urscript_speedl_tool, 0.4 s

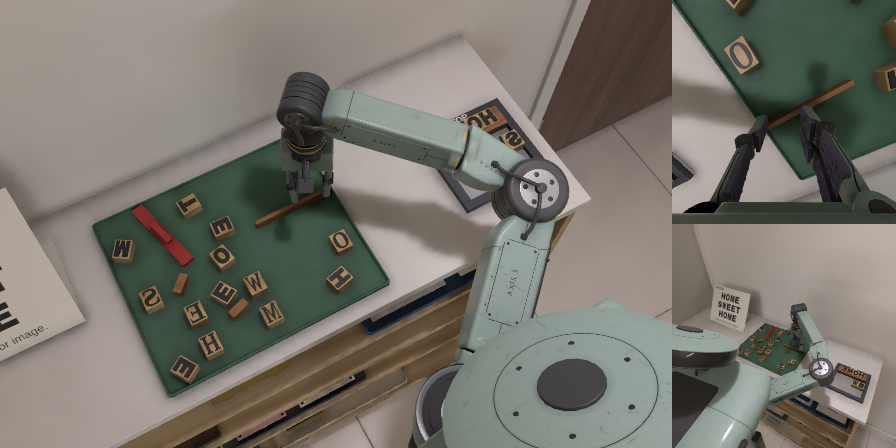R -53 1154 660, 1 100 -1, -100 1 3, 41. Base. Camera 1226, -1 89 45, 100 1 0

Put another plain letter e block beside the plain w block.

speedl(in_tool([0.088, 0.262, 0.013, 0.00, -0.01, -0.79]), a=5)
rq_move(168)
set_base([0.000, 0.000, 0.000])
